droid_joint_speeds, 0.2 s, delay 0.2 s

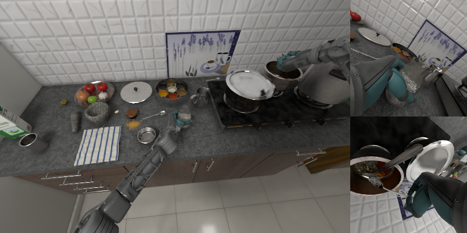R joints 79 71 -62 53 -75 57 12, 667 -703 306, 94 -30 -16, 6 61 -79, 0, tips 18 40 107, 19 52 108, 7 46 63, -10 43 56. L joints 44 -4 -61 60 -10 -24 124, 651 -224 60, 25 -89 -38, -96 -27 0, 65, tips 16 -7 125, 20 -87 127, 4 -87 125, -13 -88 122. Torso joints 410. Base. Camera 231 -24 657, 58 -19 -79, -32 -95 0

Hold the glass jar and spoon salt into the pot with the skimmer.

[-0.06, -0.02, 0.08, -0.11, 0.16, -0.27, 0.42, 1.00, 0.002, -0.013, 0.008, -0.002, 0.013, 0.013, 0.000, 0.000, 0.000, 0.000, 0.000, 0.000, 0.00, 0.00, 0.00, 0.00, 0.00, 0.00, 0.00, 0.48, 0.000, 0.000, 0.000, 0.000, 0.000, 0.000, 0.000, 0.000, 0.000, 0.000, 0.000, 0.000, 0.000, 0.000, 0.000, 0.00]
